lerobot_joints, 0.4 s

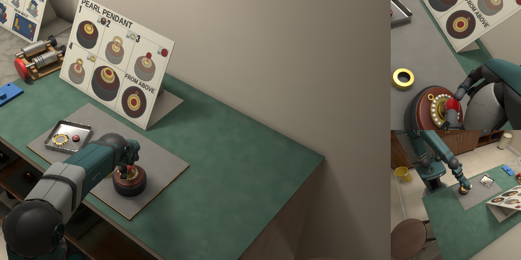R joints -24 2 116 25 0, 505 216 72, 0 0 -100, 91 41 0, 9, tips 18 29 107, 18 62 108, 7 45 63. Torso joints 474. Camera -124 -513 1164, 56 44 -70, 63 -78 1
{"j1.pos": -24.1, "j2.pos": 2.2, "j3.pos": 116.0, "j4.pos": 24.7, "j5.pos": -0.2, "grip.pos": 10, "thumb_x.pos": 17.6, "thumb_y.pos": 29.3, "thumb_z.pos": 107.1, "index_x.pos": 18.4, "index_y.pos": 62.4, "index_z.pos": 108.4, "middle_x.pos": 6.6, "middle_y.pos": 44.6, "middle_z.pos": 62.7, "t1.pos": 474.1}

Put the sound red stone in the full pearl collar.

{"j1.pos": -24.0, "j2.pos": 2.6, "j3.pos": 116.8, "j4.pos": 23.6, "j5.pos": -0.2, "grip.pos": 0, "thumb_x.pos": 17.6, "thumb_y.pos": 35.2, "thumb_z.pos": 103.7, "index_x.pos": 19.7, "index_y.pos": 53.7, "index_z.pos": 104.2, "middle_x.pos": 6.6, "middle_y.pos": 44.6, "middle_z.pos": 62.6, "t1.pos": 474.1}
